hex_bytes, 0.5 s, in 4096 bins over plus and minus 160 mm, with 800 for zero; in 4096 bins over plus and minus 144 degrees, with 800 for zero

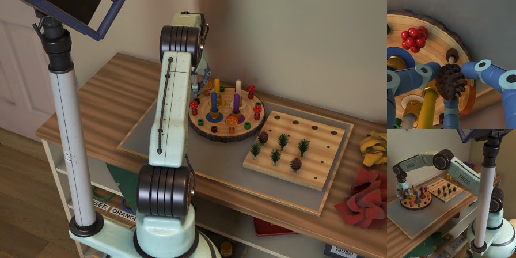R -38 1139 1454, 0 100 1, 3 -1 100, 25, tips 0 -22 146, 18 10 146, -18 10 146. Base. Camera 1258, -3 68 73, 100 4 0

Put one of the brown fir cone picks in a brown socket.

7DD8258BD800800800EC580080080080A7F28007F17F7804800800800
